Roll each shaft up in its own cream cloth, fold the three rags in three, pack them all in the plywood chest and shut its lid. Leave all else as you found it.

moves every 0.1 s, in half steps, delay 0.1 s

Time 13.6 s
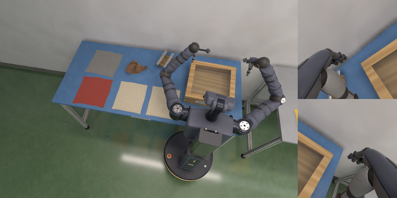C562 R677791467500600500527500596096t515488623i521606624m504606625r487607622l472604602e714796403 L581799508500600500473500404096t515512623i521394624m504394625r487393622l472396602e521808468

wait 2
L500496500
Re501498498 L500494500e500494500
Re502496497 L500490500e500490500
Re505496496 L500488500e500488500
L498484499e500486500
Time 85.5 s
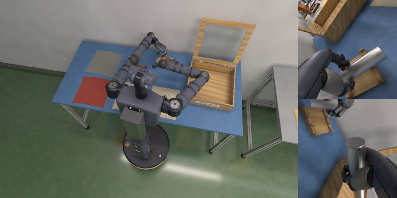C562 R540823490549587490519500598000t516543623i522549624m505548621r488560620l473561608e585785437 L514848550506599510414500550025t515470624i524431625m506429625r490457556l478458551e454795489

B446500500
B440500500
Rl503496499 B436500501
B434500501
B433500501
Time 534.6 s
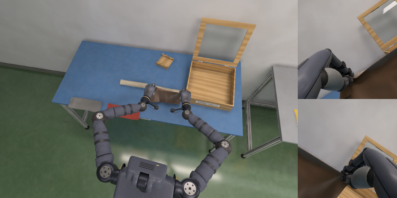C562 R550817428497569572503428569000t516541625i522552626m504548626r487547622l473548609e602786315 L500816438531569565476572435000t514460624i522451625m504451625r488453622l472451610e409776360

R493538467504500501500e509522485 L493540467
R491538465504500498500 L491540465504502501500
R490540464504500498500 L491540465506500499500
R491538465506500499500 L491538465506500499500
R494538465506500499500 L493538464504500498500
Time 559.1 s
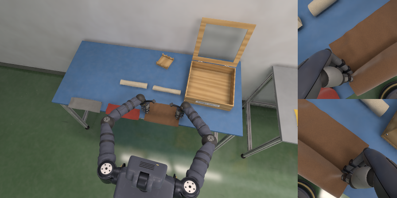C562 R545866399478585453510550586000t515543624i522553626m504549626r487547622l473548609e584795328 L483866412502586448476450417000t514457626i520446626m504451627r487453622l472451610e420795361

R500498497
hold
hold
R503500502 L500502503
R502500501 L499500502
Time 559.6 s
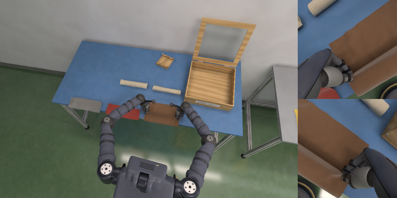C562 R545866399479586453510550586000t515543624i522553626m504549626r487547622l473548609e584795328 L482866412502586449476451416000t514457626i520446626m504451627r487453622l472451610e419795361

hold
R500500500 L497500500
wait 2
L500500500
Rt501514494i498488496m500495497r500502500l499502500 Lt503480493i500510496m500505497r500498500l500498500
Rt500503498i499498499m500504499r500508500l498508501 Lt502494497i500501498m499496498r500492500l499491500
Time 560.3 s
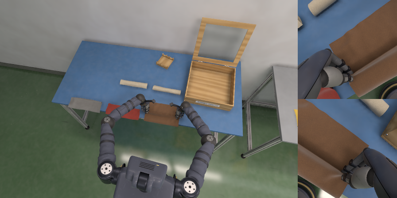C562 R545866399479586453510550586000t515543624i522553626m504549626r487547622l473548609e583795328 L482866412502586449476451416000t514457626i520446626m504451627r487453622l472451610e419795361

Rt500489500i499510500m500512501r500519502l499516501 Lt501510499i500491499m500488500r499480502l499485500
Rt500486500i499514500m500515500r500518500l500518500 Lt500515499i500488499m500485499r500486500l500486500
Rt501485500i499510498m500514499 Lt501517499i500488500m500485500r501492499
Rt500492500i500508499l501506499 Lt500510499i500494500m500492499r501496499l501493500
Lt500503500m500498500
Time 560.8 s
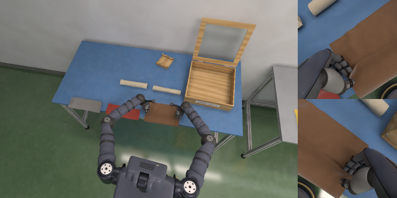C562 R545866399479586453510550586021t515528624i520563625m504564625r487566622l472568609e583795328 L482866412502586449476451416023t515472624i521434625m504434625r487437622l472435610e419795361

Rm500501500 Lr500497500
hold
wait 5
R498498499 L500498497
hold
hold
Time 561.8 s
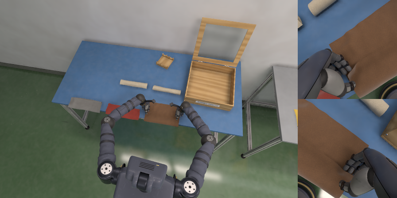C562 R545866399479586453510550586025t515527624i521566625m504567625r487567622l472569609e584795328 L482866412502586449476451416024t515473625i521433625m504434625r488433622l473431610e419795361

hold
R503490512 L505490514
R506482525 L508480526
R505476532 L508476532
R505474529502500501500 L506476528
